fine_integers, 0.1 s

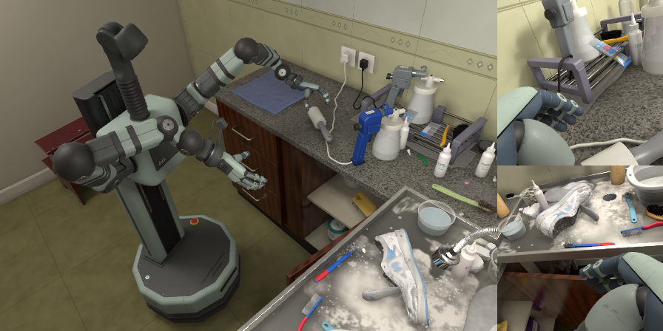R 507 -24 1031, 26 80 -54, 78 -51 -36, 81, tips 13 -10 103, 18 89 104, 3 90 105, -11 90 102. L 456 561 874, 45 -35 -82, -76 -64 -15, 72, tips 13 3 104, 18 -82 106, 3 -82 105, -10 -82 102. Camera 940 -646 1713, -44 60 -66, 86 51 -11
50737,-2382,103128,-20864,-8862,-8134,8060,1251,-1033,10330,1776,8897,10428,329,8961,10529,-1056,8988,10218,45552,56135,87385,25958,-12775,8858,7217,1259,295,10446,1767,-8194,10556,344,-8169,10522,-1041,-8222,10213

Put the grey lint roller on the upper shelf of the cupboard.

50729,-2375,103137,-20853,-8862,-8149,8060,1251,-1032,10330,1776,8896,10428,329,8961,10529,-1056,8988,10219,45820,56155,85962,25954,-12770,8858,7197,1281,275,10415,1761,-8193,10557,343,-8190,10522,-1047,-8175,10218
